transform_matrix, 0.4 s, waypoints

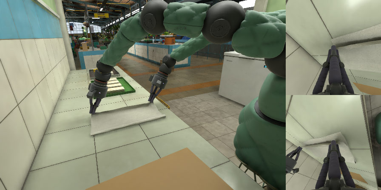R 550 354 840, -2 48 -88, 2 -88 -48, 4. L 544 680 840, -1 38 -92, 2 -92 -38, 3. Camera -190 662 1195, 88 -31 -37, -35 -94 -4
right matrix: 1.000 0.022 -0.018 0.550 0.028 -0.875 0.483 0.354 -0.005 -0.483 -0.876 0.840; gripper: 0.004
left matrix: 1.000 0.018 -0.015 0.544 0.023 -0.923 0.383 0.680 -0.006 -0.384 -0.923 0.840; gripper: 0.003

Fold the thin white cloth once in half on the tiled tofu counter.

right matrix: 1.000 0.021 -0.012 0.560 0.025 -0.875 0.484 0.354 -0.001 -0.484 -0.875 0.826; gripper: 0.001
left matrix: 1.000 0.019 -0.009 0.555 0.021 -0.922 0.387 0.681 0.000 -0.387 -0.922 0.826; gripper: 0.000
